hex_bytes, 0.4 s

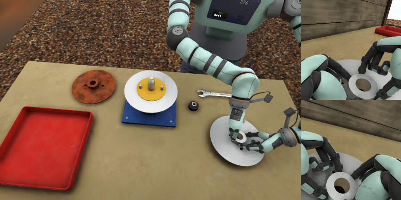R 333 590 246, 32 92 -23, -60 0 -80, 22, tips 6 16 104, 12 63 105, 5 38 53. L 354 592 232, -63 62 46, 59 -1 81, 19, tips 9 -19 104, 11 -63 105, 5 -38 53. Base. Camera 638, 2 83 56, 100 -3 0

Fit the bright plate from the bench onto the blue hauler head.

8AA7FA5A48A68046B3EBF800800800800800800800800800A2081D6C792180170CF15800800800800800800800800800800800800
